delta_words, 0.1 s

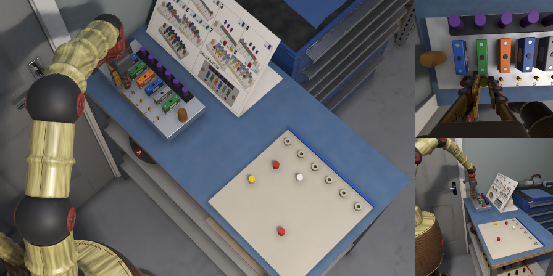R -291 1596 879, 0 100 1, 68 0 -73, 16. Camera 1658, -3 92 40, 100 3 0

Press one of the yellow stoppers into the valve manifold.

R down 14 near 1 tipaway 0 close 16
